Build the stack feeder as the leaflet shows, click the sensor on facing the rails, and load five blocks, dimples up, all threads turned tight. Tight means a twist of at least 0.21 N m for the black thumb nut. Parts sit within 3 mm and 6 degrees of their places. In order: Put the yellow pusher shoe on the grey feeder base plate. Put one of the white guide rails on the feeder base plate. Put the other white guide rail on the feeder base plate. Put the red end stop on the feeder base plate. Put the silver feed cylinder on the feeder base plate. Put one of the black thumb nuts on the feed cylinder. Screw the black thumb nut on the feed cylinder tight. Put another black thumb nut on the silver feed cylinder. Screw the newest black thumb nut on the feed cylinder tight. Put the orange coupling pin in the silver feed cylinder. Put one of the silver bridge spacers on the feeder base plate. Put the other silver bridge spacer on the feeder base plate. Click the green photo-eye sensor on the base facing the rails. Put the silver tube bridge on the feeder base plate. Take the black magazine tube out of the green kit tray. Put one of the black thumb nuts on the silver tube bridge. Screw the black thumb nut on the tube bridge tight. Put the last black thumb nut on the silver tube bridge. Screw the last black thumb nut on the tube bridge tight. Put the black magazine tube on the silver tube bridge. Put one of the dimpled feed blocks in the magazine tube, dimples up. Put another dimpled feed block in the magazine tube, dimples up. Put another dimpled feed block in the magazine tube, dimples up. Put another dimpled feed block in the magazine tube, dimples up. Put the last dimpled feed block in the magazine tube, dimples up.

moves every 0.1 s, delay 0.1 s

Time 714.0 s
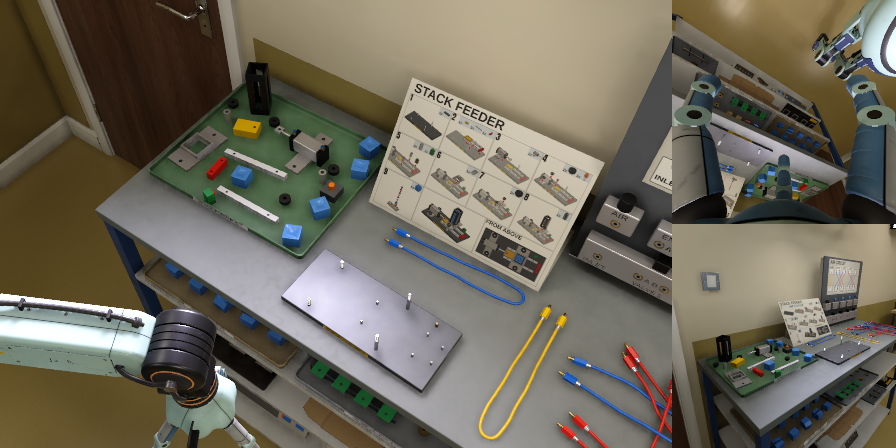C553 R454738335500600500415500553142t500418647i571541647m429541647e367676343

hold
R500498500
R500492500e500492500
R500485500e500484499
R501479501e500479499
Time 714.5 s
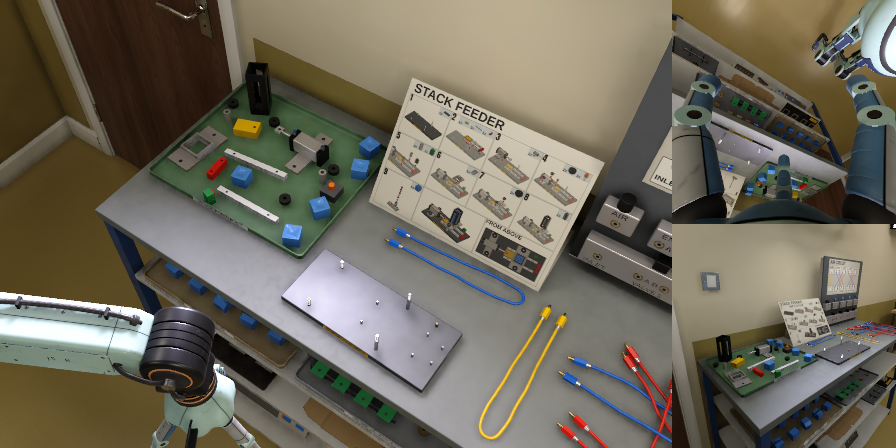C553 R454734335500600500415500553142t500418647i571541647m429541647e367673342

R501475501e500479499
R500474500e500478499
R500477500e500478499
R500479500e500477499
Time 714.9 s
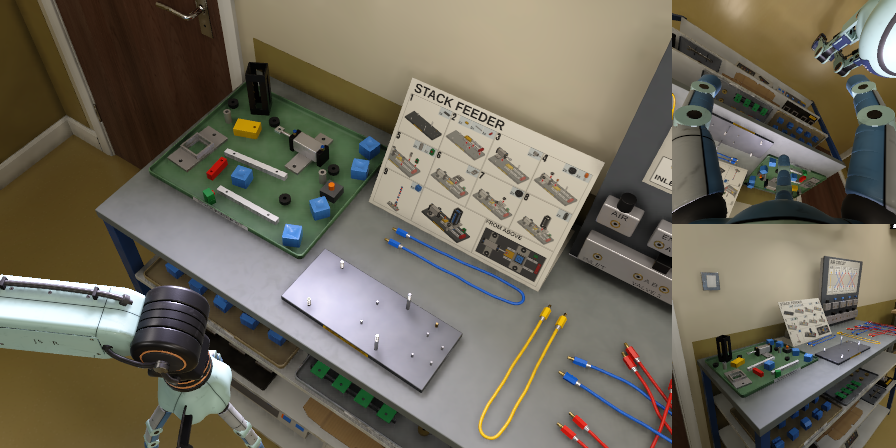C553 R454725335500600500415500553142t500418647i571541647m429541647e367666342

R500479500e499476499
R500478501e499476499
R501479501501500500500e499476499
R501481500e500475499
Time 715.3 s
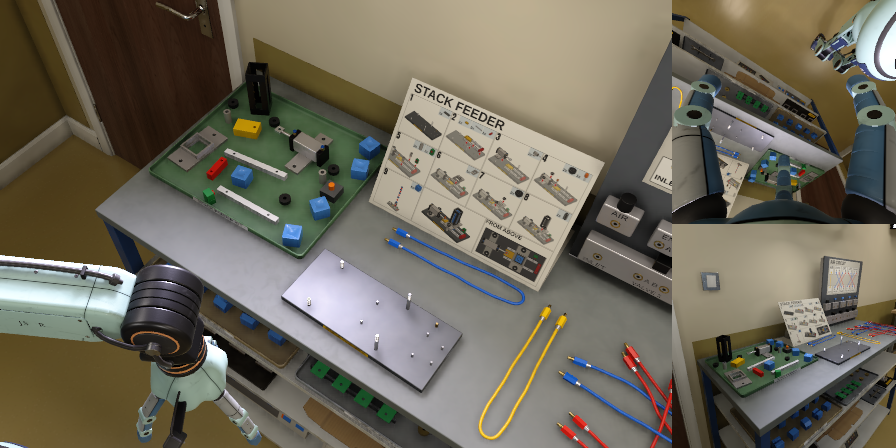C553 R454714336500600501415499553142t500418647i571541647m429541647e367653342

R500485499500500500500e499474498
R500492500499500500500e499481499
R500499500
hold
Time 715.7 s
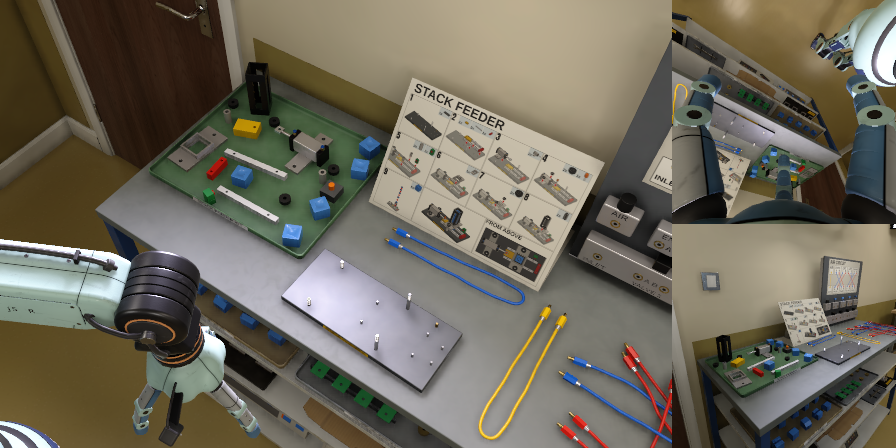C553 R454710336500600500415500553142t500418647i571541647m429541647e367645341

R498499497
hold
hold
B503499500
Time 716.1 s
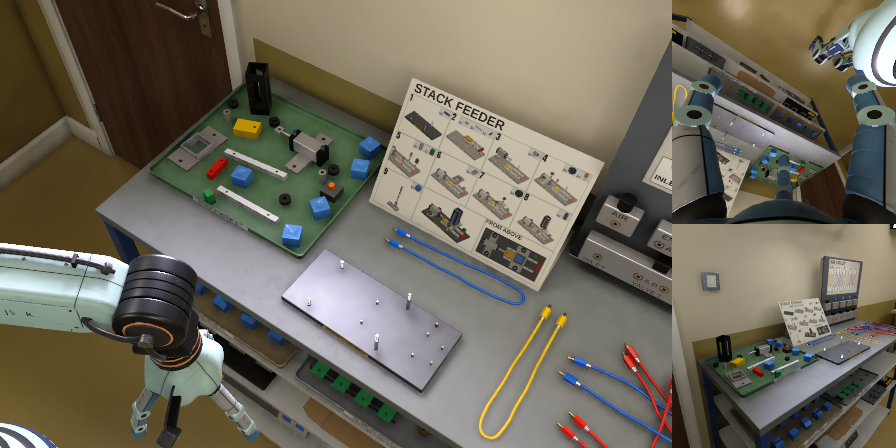C553 R454710335500600500415500553142t500418647i571541647m429541647e367645341

B511497499
B522493497
B534488495
B545484493
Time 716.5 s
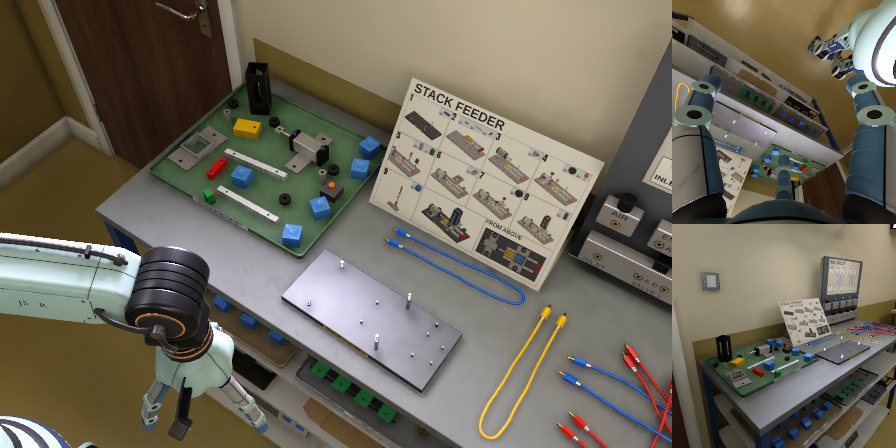C553 R458710339500600501415500553142t500418647i571541647m429541647e371645344

R503501502 B552482493
B557481492
B558480492
B557480492
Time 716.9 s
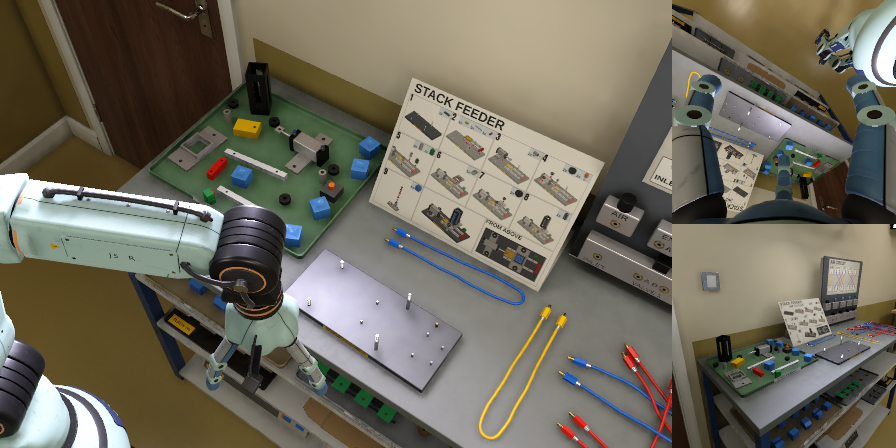C553 R478710352500600500417500555142t500418647i571541647m429541647e389645359

B553482493
B547484493
B538487494
B527491496
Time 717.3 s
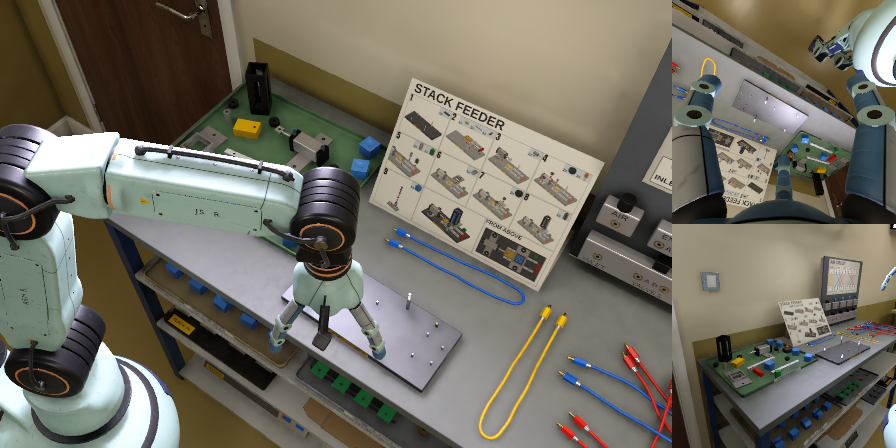C553 R498710365500600500418500557142t500418647i571541647m429541647e409645373

B515495498
hold
hold
hold
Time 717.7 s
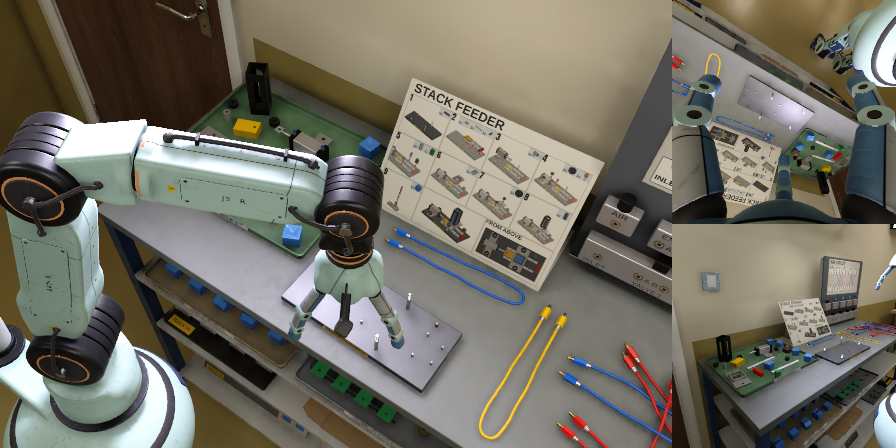C553 R502710367500600500418500557142t500418647i571541647m429541647e415645378

hold
hold
hold
hold
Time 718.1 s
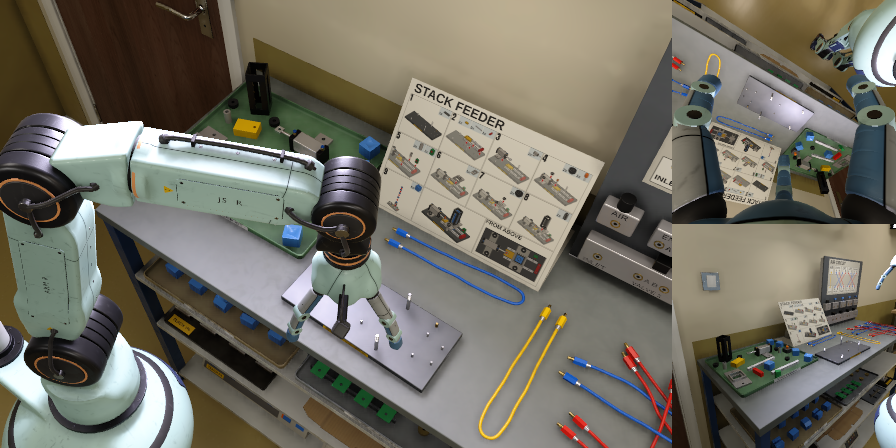C553 R502710368500600500418500557142t500418647i571541647m429541647e415645378

hold
hold
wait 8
R488503522500503500500
R476507543500505500500
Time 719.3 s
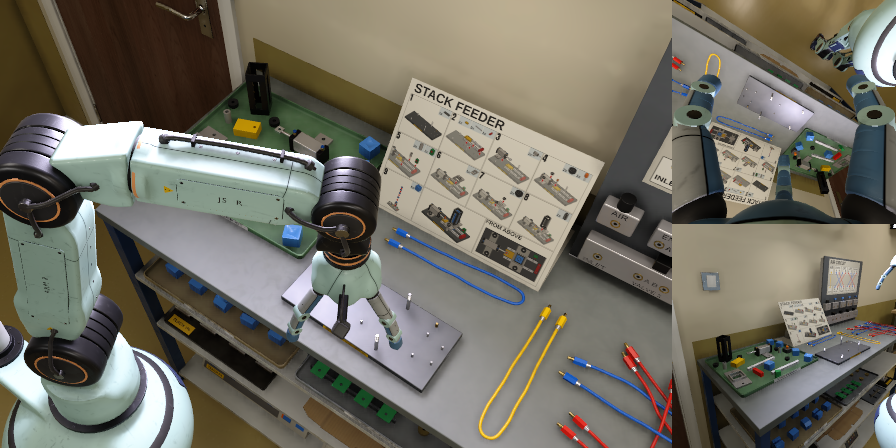C553 R501710369500600500419500558142t500418647i571541647m429541647e413645379

R472507551500506500500
R472507551500506500500
R473507550501506500500
R473507550501507500500
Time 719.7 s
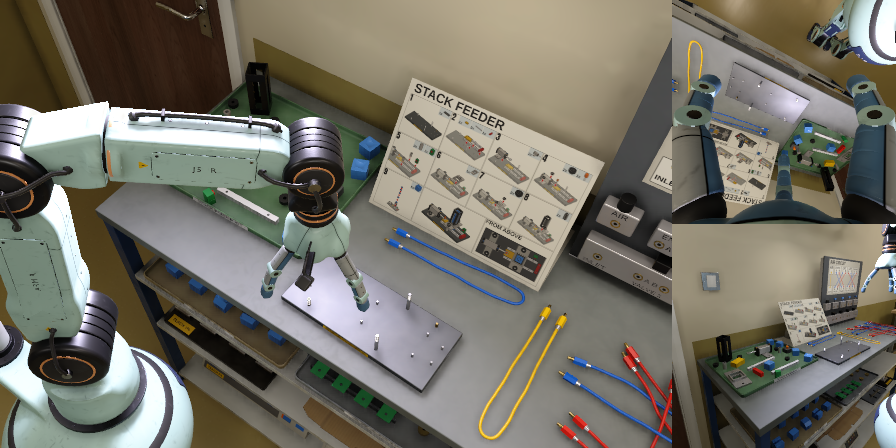C553 R491713388500600499423501564142t500418647i571541647m429541647e404644380

R472507550501507501500
R472508551501506501500
R473508551501506500500
R473507551502506500500
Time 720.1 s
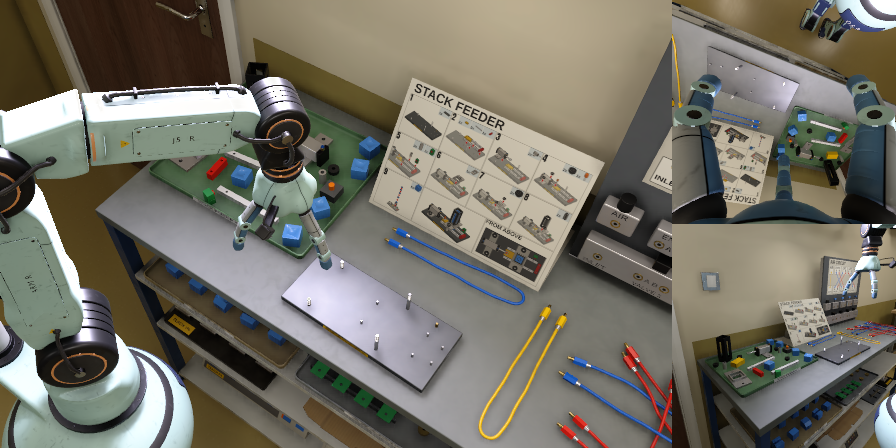C553 R478716410500600499430501572142t500418647i571541647m429541647e398643379

R472507551502506501500
R472508551501506501500
R473508551501506501500
R473507552502507501500
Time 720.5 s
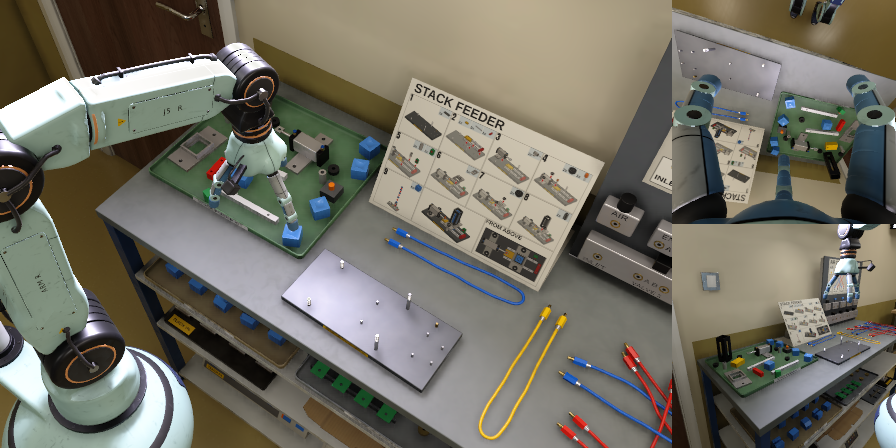C553 R465720435500600499438501578142t500418647i571541647m429541647e400644380

R473507551502507501500
R472508551501506501500
R472508551501506501500
R472508552501506500500
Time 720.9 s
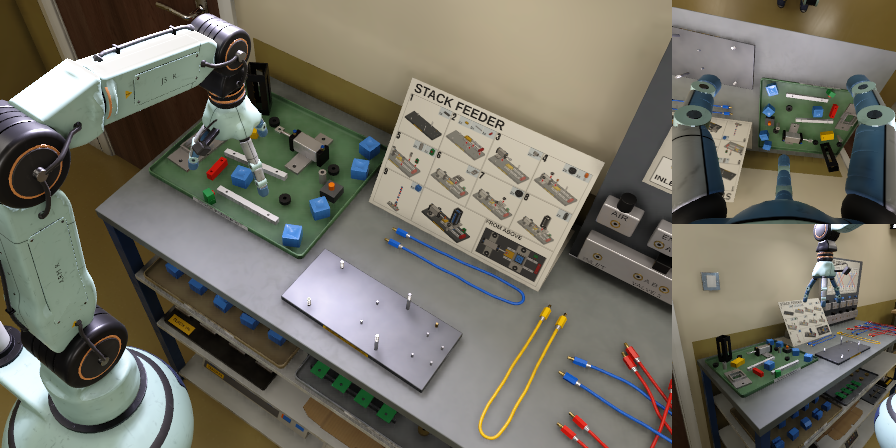C553 R453724457500600499446501584142t500418647i571541647m429541647e406645388

R473508552501506500500
R474507550501506501500
R476507545501506501500
R480506537501505501500
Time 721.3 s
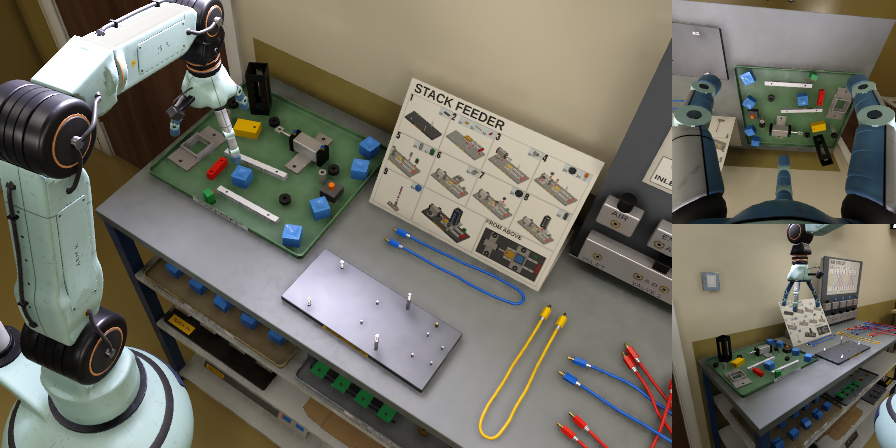C553 R442726477501600499453501588142t500418647i571541647m429541647e408648399

R488503522
R496501507
hold
R501500500501500500500
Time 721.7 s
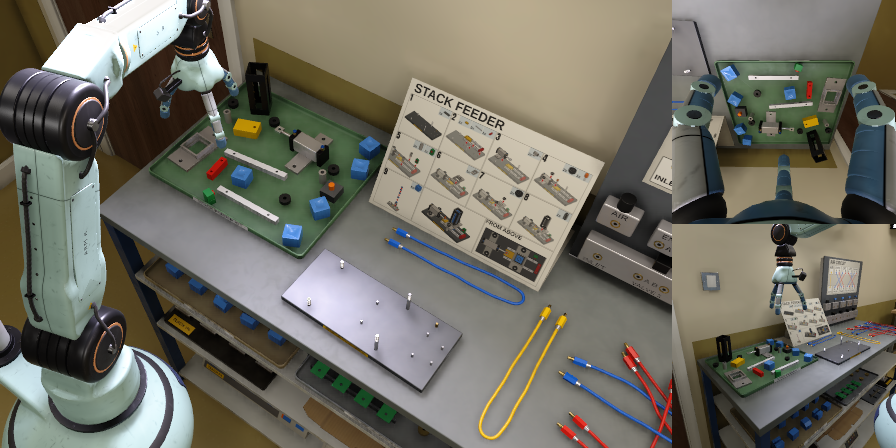C553 R437728487500600499457501590142t500418647i571541647m429541647e409650406

hold
hold
hold
R497522494t500506500i495497500m505497500
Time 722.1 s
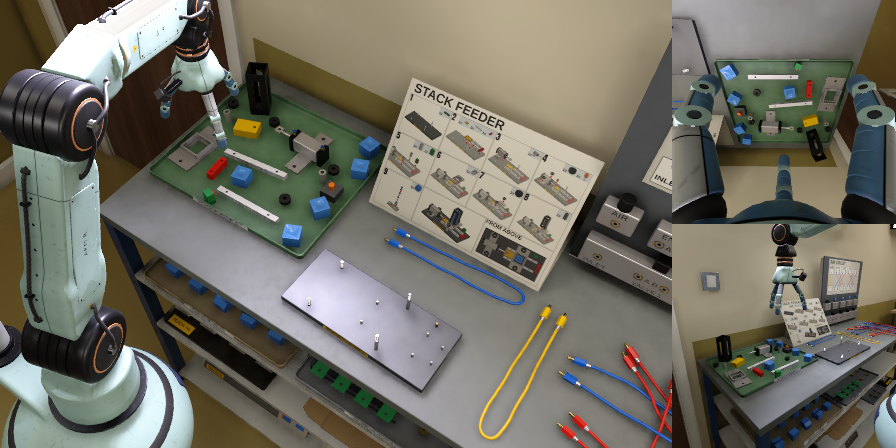C553 R437728487500600500457500590142t500418647i571541647m429541647e409650406

R493544490t500512500i490494500m510494500
R492551488t500511500i490494500m510494500
R492550488t500509499i491495499m509495499
R492549488t500506500i491495500m509495500
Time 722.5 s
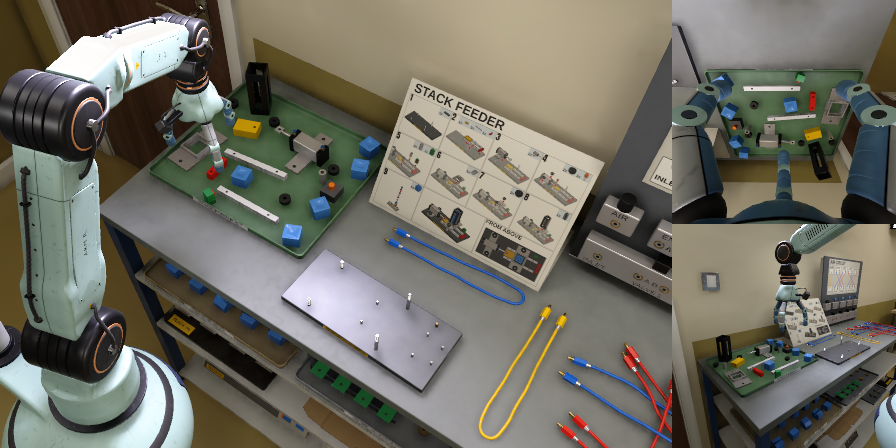C553 R434746483500600500457500590123t500430647i560535647m440535647e409650406

R492550488t500505500i490495500m510495500
R492551489t500506500i490494500m510494500
R493550490t500507500i490494500m510494500
R495549492t500508500i490494500m510494500
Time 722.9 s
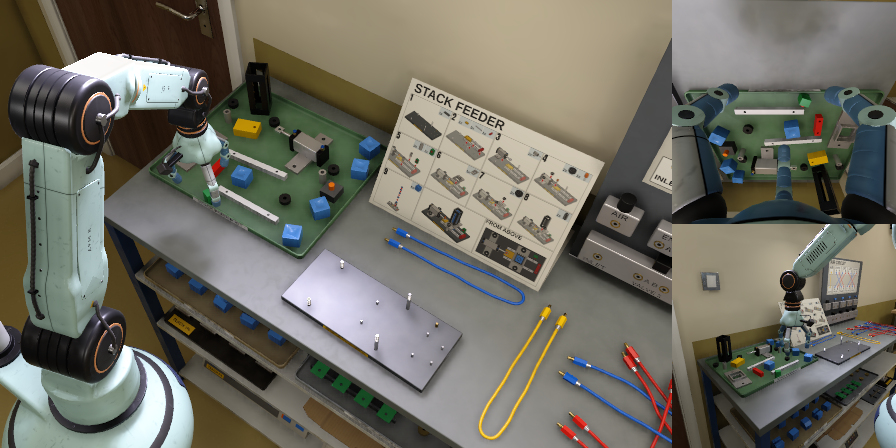C553 R431769478500600500457500590101t500438647i549528647m451528647e410652411

R497546495t500508500i496498500m504498500
R498539498t500508500i496498500m504498500
R499530499t500508500i496498500m504498500
R500516499t500508500
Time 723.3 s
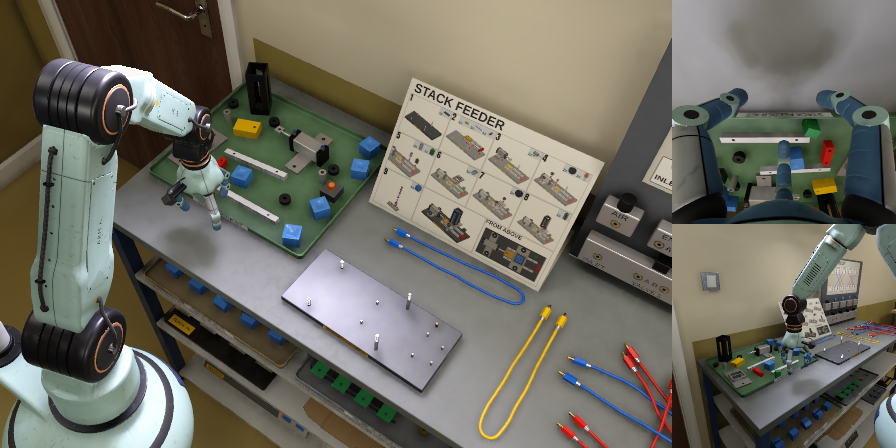C553 R429788476500600499457500590083t500448647i542524647m458524647e413658421

Rt500506499i488493498m512493498
Rt500503500i499499500m501499500
hold
hold
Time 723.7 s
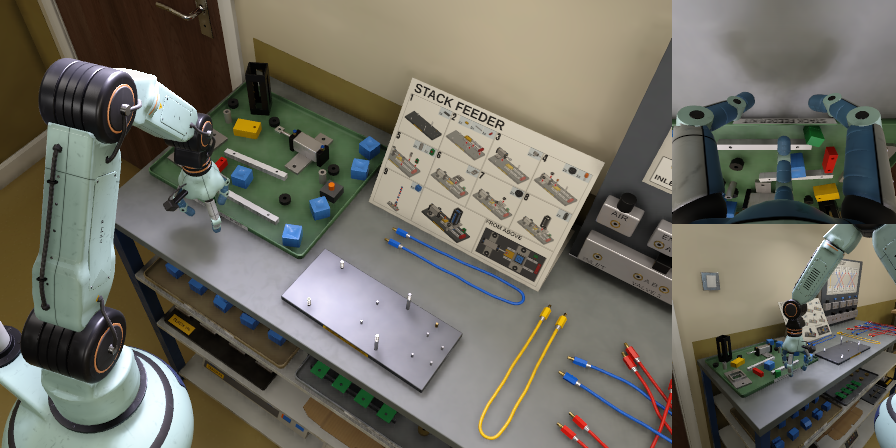C553 R429790476500600500457500590071t500455647i537521647m463521647e414660423

hold
hold
R500511500
R500520501
R500519501
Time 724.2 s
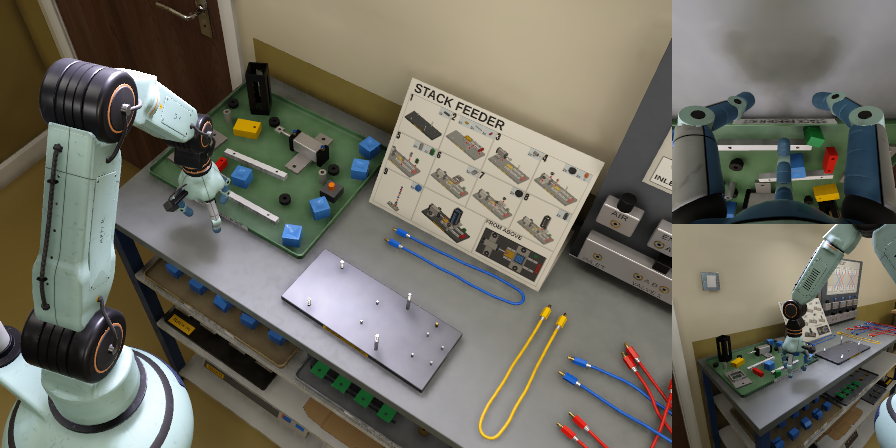C553 R429792476500600500457500590073t500455647i538522647m462522647e414660424

R500513500
R499507497
R497502495
R495501493
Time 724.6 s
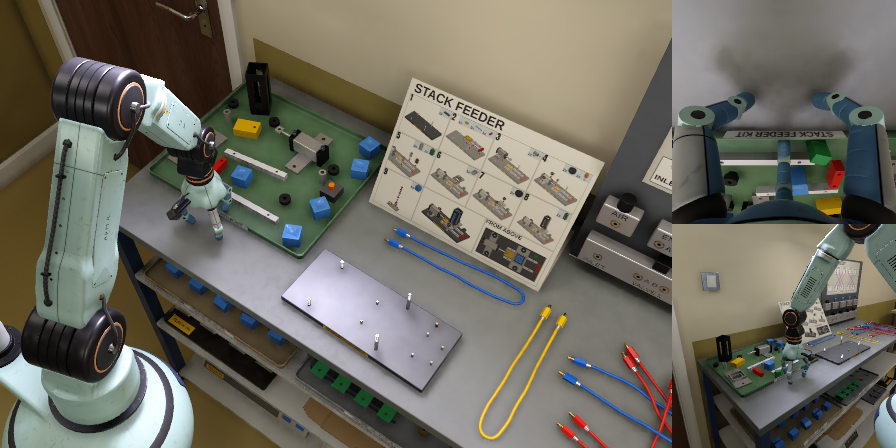C553 R429798475500600500457500590074t500455647i538522647m460523647e415663428

R494501492
R493501490
R492501487m505497500
R490501485m509495500
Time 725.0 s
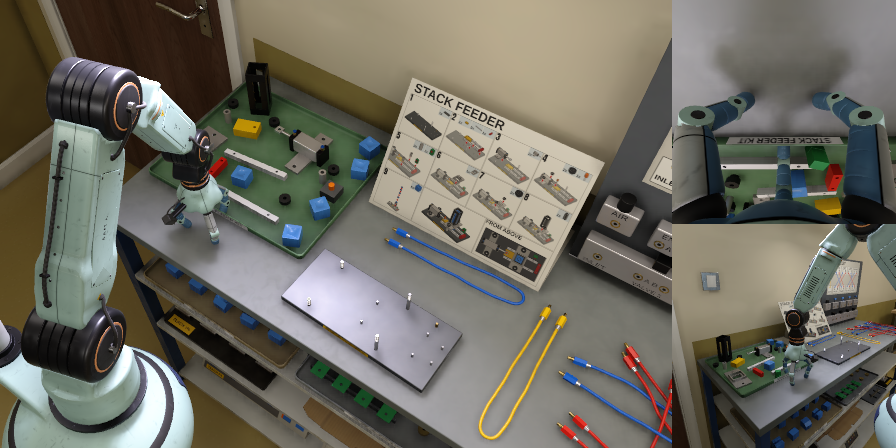C553 R427798473501600501457500590079t500455647i538522647m454526647e414662426

R489501483m514493499
R488501482m515492499
R488501482m517490499
R488501482m517490499
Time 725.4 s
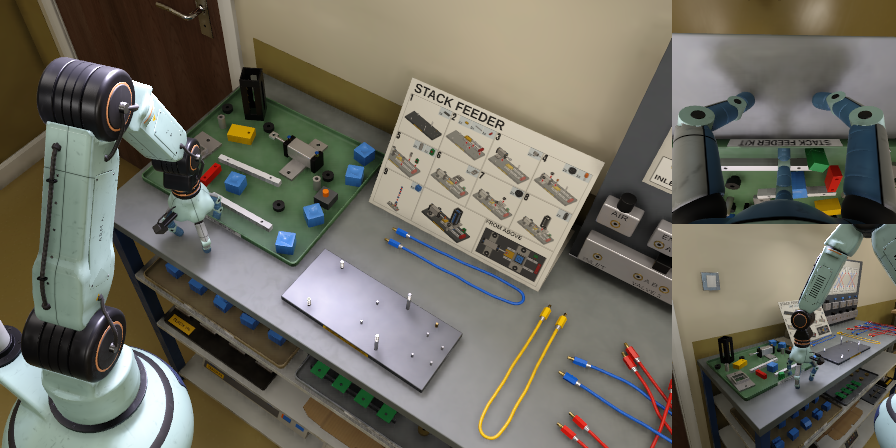C553 R422798466501600501457499590079t500455647i538522647m454527646e412659423

R488501481m517490498
R487501481m516491498
R487501481m516491498
R488501482
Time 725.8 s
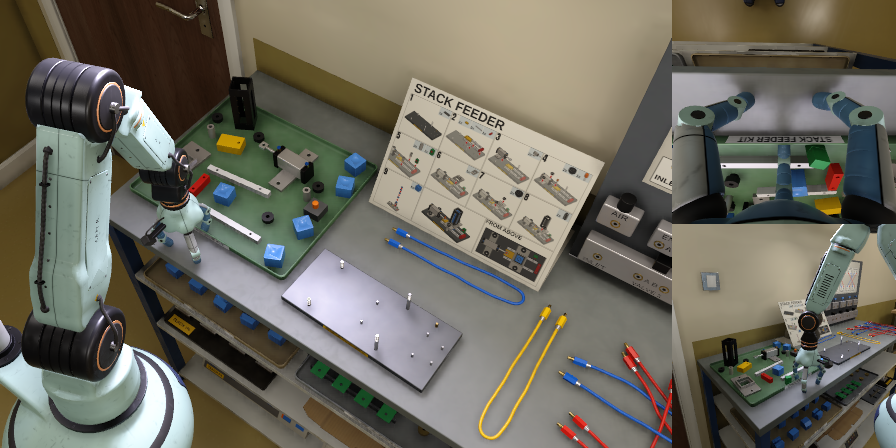C553 R418798459501600501457499590074t500455647i538522647m461523646e410657420

R489501483
R490501485m512493498
R491501485
R492501487m511494498
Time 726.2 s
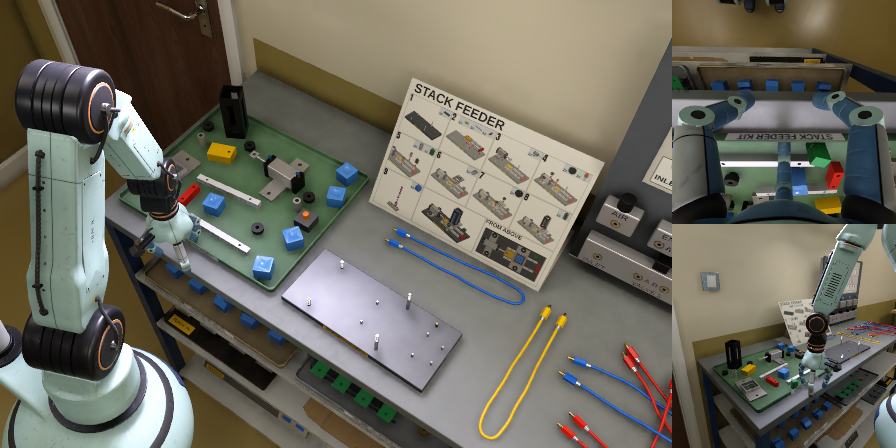C553 R414798454501600501457499590073t500455647i538522647m463522646e408655418

R493501488m510494498
R494501490
R495501492m509494498
hold
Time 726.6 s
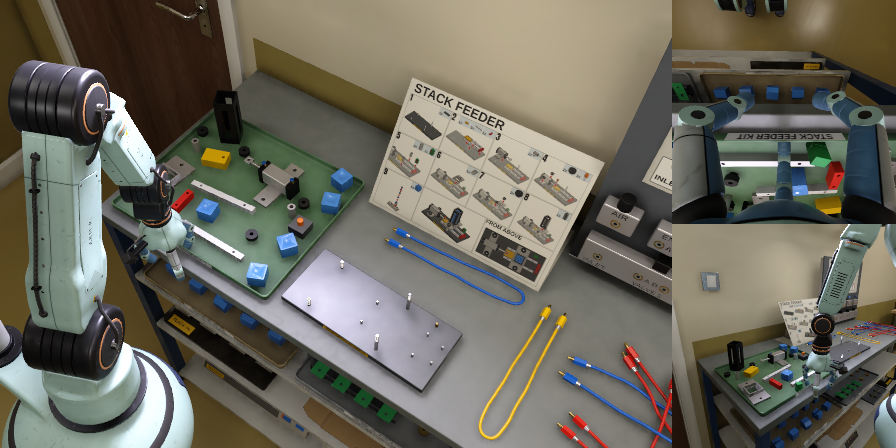C553 R411798449501600501457500590072t500454647i538522647m463522646e407654416

Rm508495499
R501500500
R502496502m508495499
R502485502m506496499
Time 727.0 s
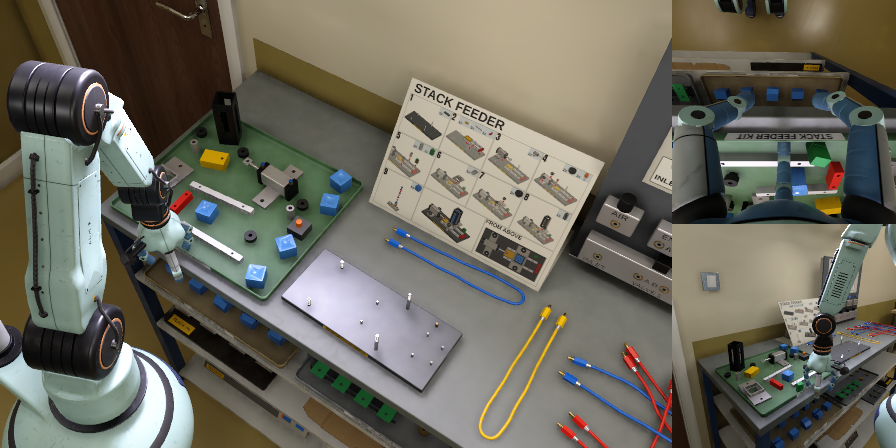C553 R411798449500600501457500590072t500454647i538522647m464521646e407654416

R501476501
R500483500m500500499
R500495500m494504501
Rm492505501
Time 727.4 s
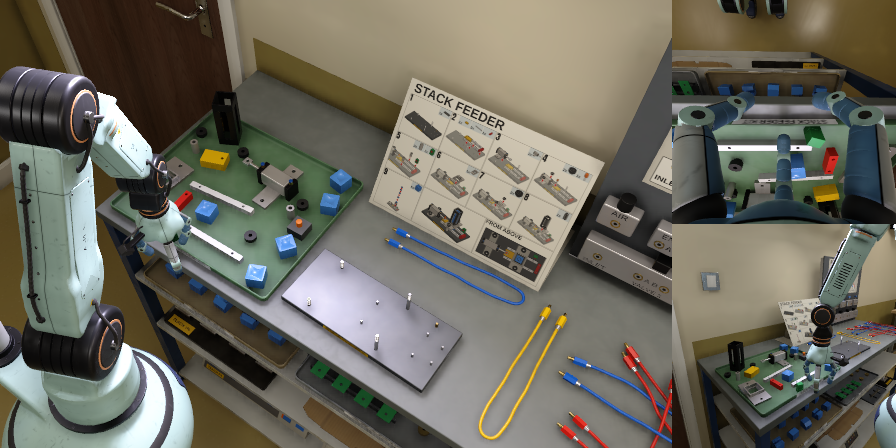C553 R412790450500600500457500590068t500454647i538522647m469518645e406651409

hold
R501497502t500505500i495498500m504498500
R503486513500496500500m504498500
R506477526500492500500t500505500i495497500m504498500
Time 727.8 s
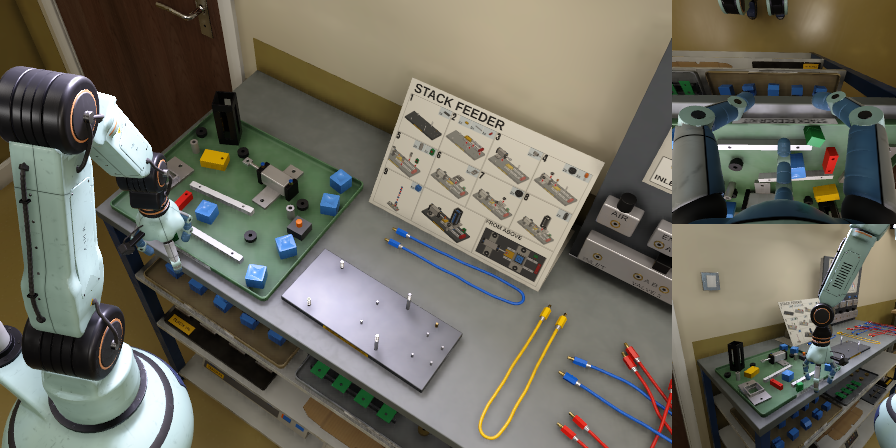C553 R412789451500600500456500590068t500457647i537521647m464521646e406650408

R509483540500487500500t500505500i496497500m503498500
R511494550500483500500t500504499i495497499m505497499
R512500554500481500500t500515496i482490494m518489494
R513501555500481500500t500507499i492495498m507496499
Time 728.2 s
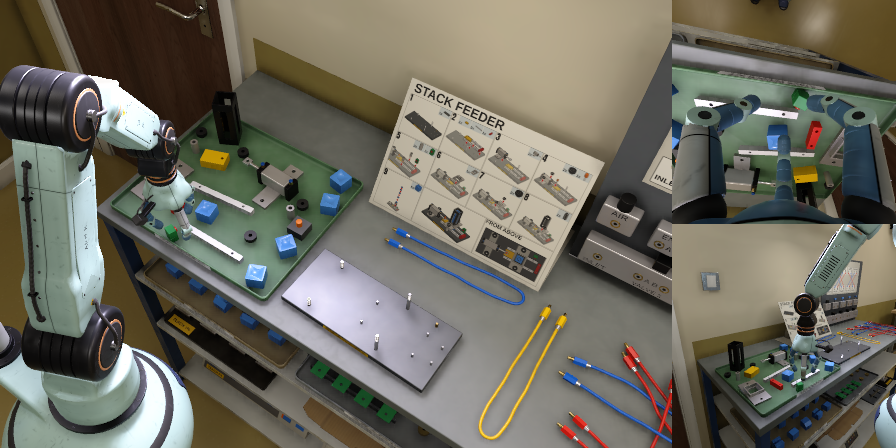C553 R416783470500600500438500578056t500463646i531518646m469518646e407655417

R513500554501481500500t500498501i504502501m496502502
R512500554501480500500
R512500553501480499500
R512500554501481499500
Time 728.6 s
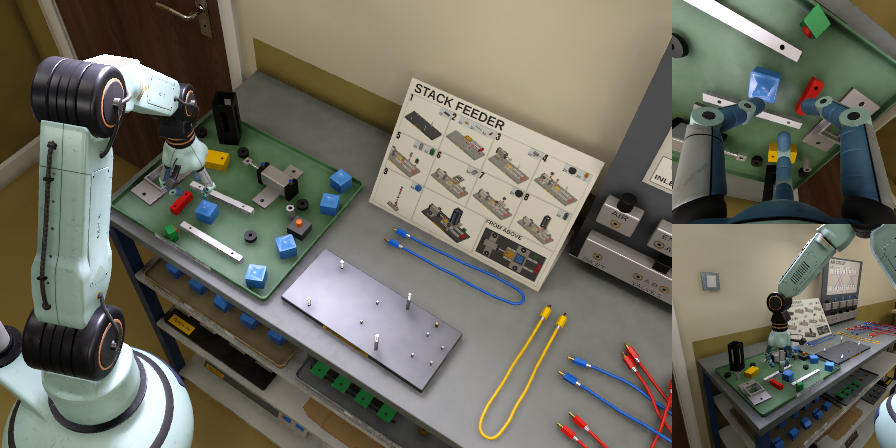C553 R421783491499600499419500559051t500465646i528516646m471516646e410662428

R512500553501482500500
R511501549501483500500
R509505538501487500500
R505509525501492500500
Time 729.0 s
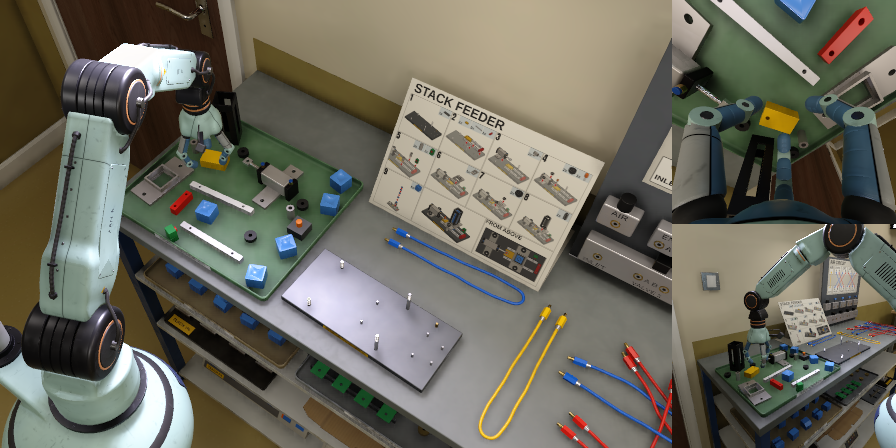C553 R427783514499600499406500534056t500464646i531518646m469518647e412675442

R502506513501496499500
hold
R500500499501500500500
hold
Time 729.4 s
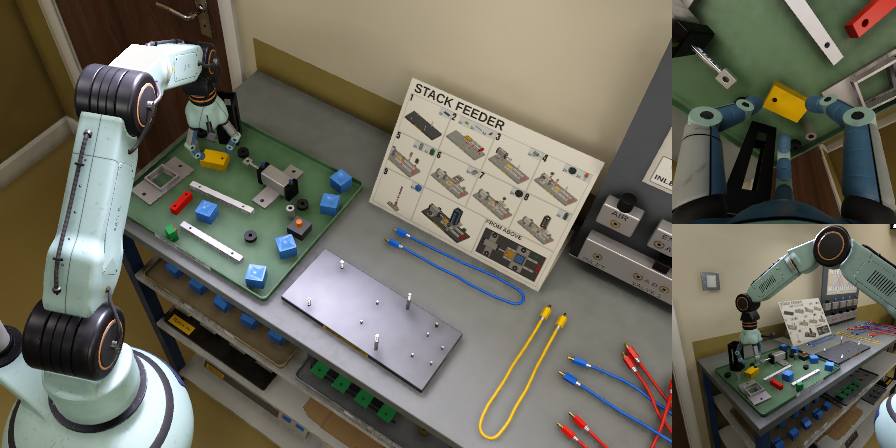C553 R428786521500600500404500527056t500464646i531518646m469518647e413681446

hold
hold
R500507501
R501515501
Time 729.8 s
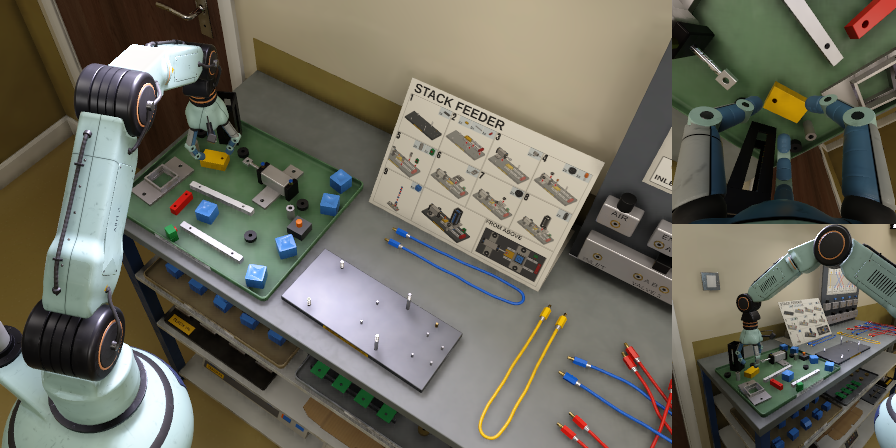C553 R428786521500600500404500527056t500464646i531518646m469518647e413680446

R501518501
R500517500
R500514500
R500509500
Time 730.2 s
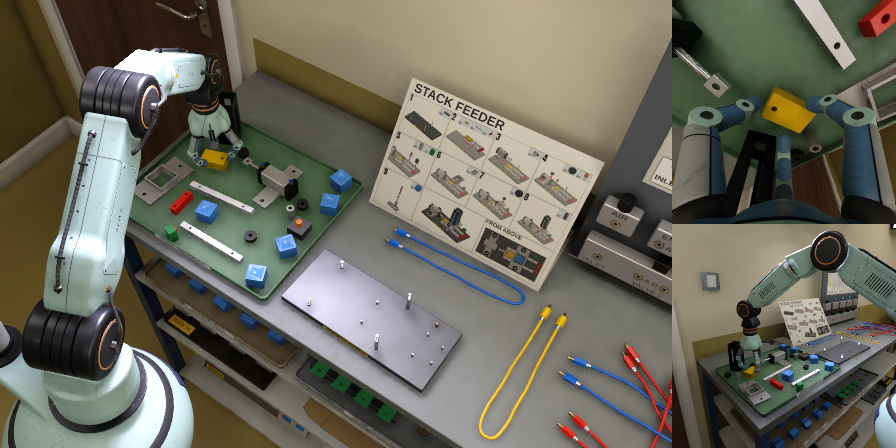C553 R428793521500600500404500527056t500464646i531518646m469518647e413684449

hold
hold
hold
Rt500512500i490494500m511494500
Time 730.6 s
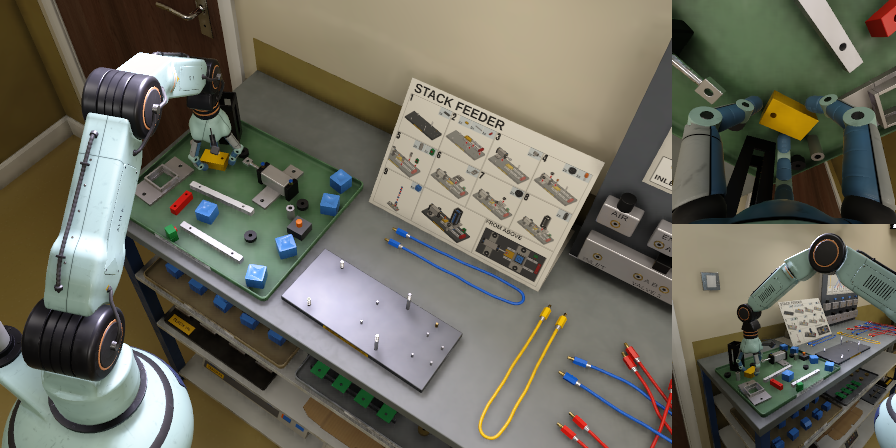C553 R428795521500600500404500527056t500464646i531518646m469518647e414685449

hold
Rt500512500i490494500m511494499
Rt500501499i497499499m504498498
Rt500505497i491495496m510494495
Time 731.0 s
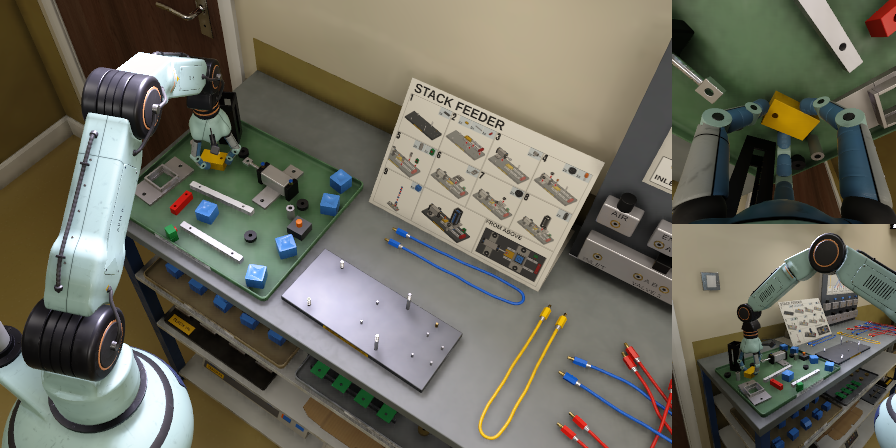C553 R428795521500600500404500527041t500473648i526514648m475514648e414685449

Rt500510494i485492492m516491491
Rt500512495i484492492m516491492
Ri485493493
hold
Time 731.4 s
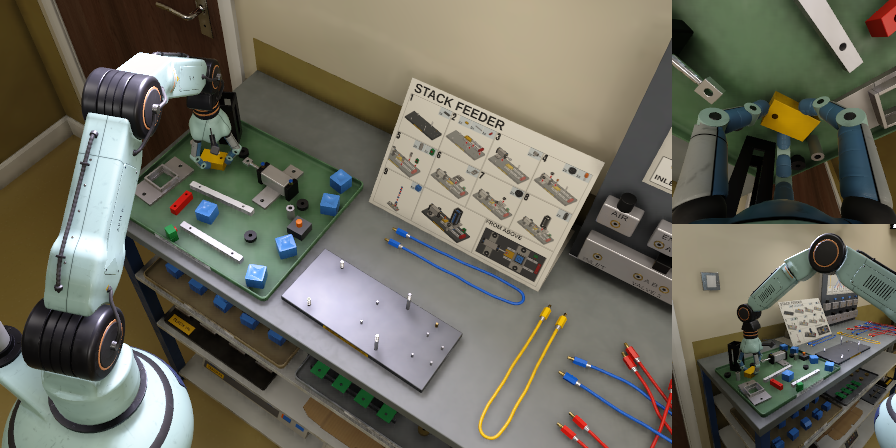C553 R428795521500600500404500527039t500473646i525513646m476513646e414685449

hold
R500474500500504500500
R500447500500511500500
R500437499500519500500
R500438499499526501500
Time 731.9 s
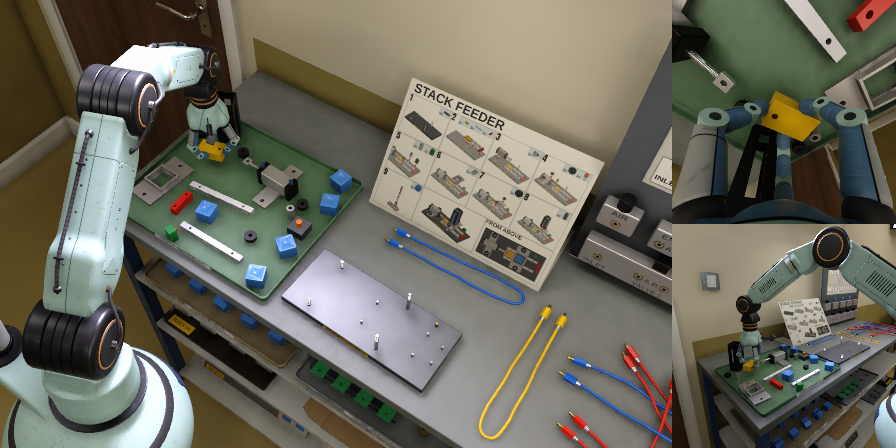C553 R428784521500600500406500534039t500473646i525513646m476513646e413680446

R500439500499529501500
R502439498500530500500
R508442490500530500500
R516449480499529501500
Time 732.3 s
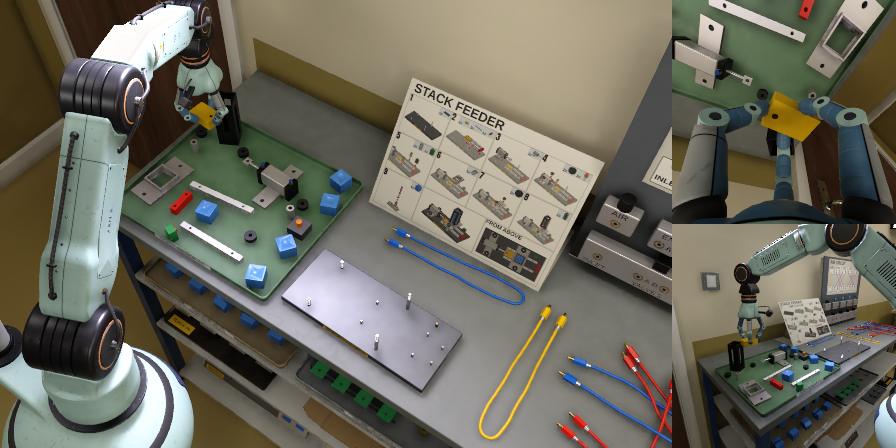C553 R429753520500600501433500574039t500473646i525513646m476513646e412669435

R526465468499529501500
R535481459499529500500
R539493454499529500500
R540498453500529500500
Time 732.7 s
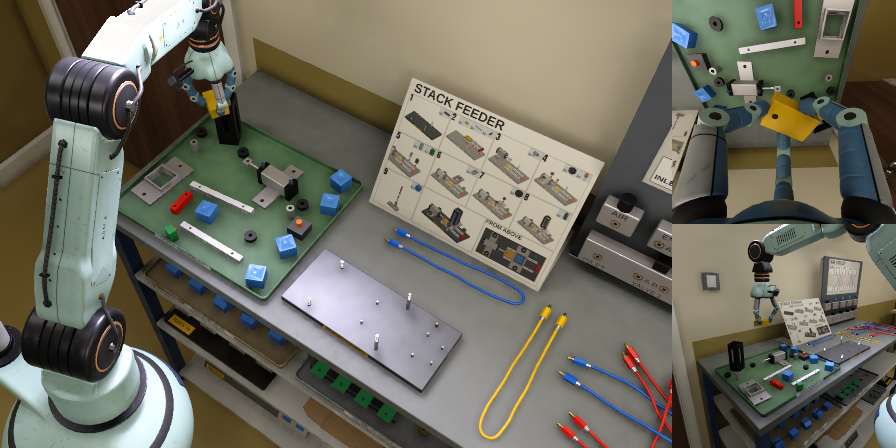C553 R441740505500600500471500596039t500473646i525513646m476513646e415659422

R540500452500530500500i485493494m516493494
R540500452499529500500
R540500453499529500500
R539500454499529500500
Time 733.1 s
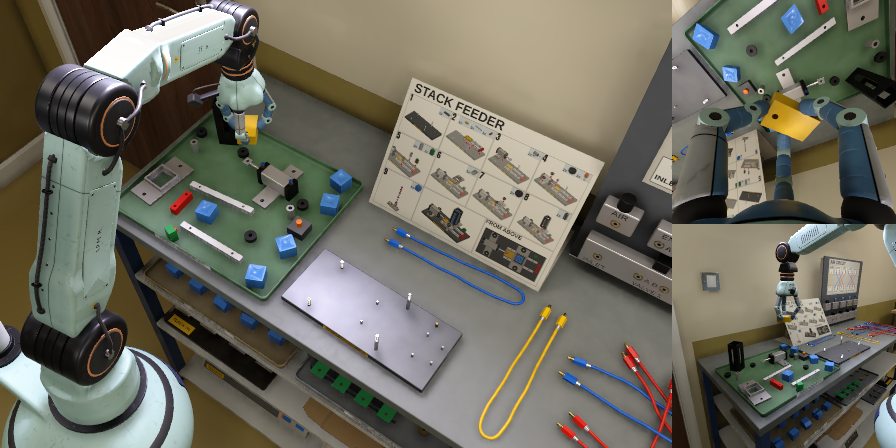C553 R457740486499600501511499599039t500473646i525513646m476514646e417654412

R539500453499529499500
R539500453499529499500
R539500453499529500500
R540500453499529500500t500507497i484494493m516493493
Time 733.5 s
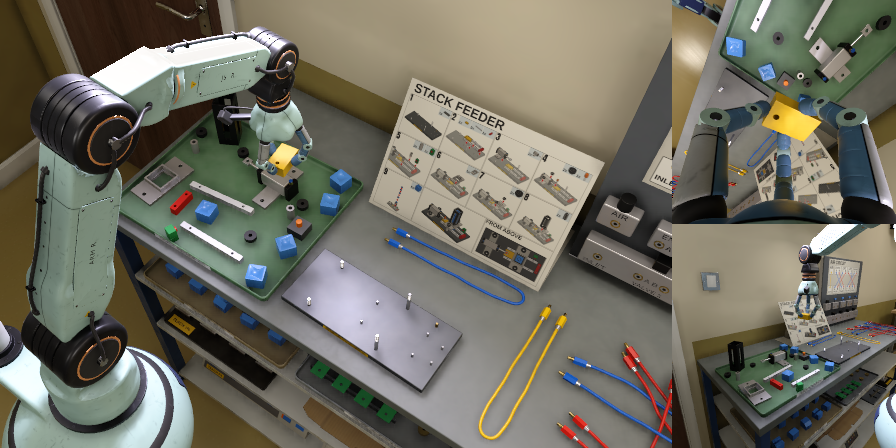C553 R474740466500600501553500585037t500475645i525513646m476513646e420651402

R539500454499529500500i483495493m517493493
R539500453499530499500
R539500453499529499500m517494493
R539500454499528500500i483496494
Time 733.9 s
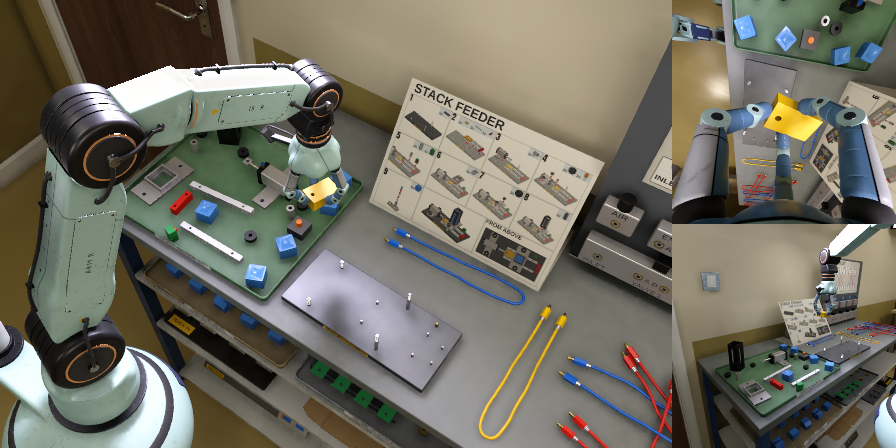C553 R493740442499600500588500548036t500477644i524512645m476512646e425651396

R540504454499529500500
R538512456499530499500m518495493
R530528465499529499500t500505498
R521544475500529499500
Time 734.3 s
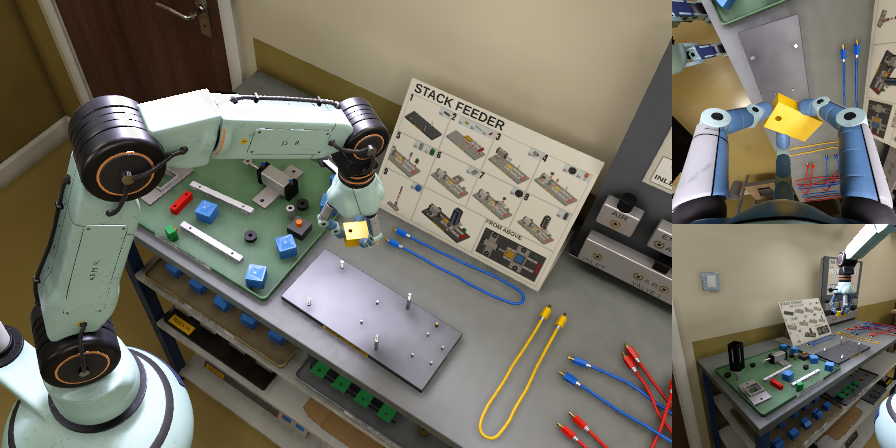C553 R509743424499600500600501510036t500477644i524513645m476513646e432653393

R512555487500529499500i482496493
R504561496500529499500
R501560501499528499500t500505499
R500557501500526500500m518495493
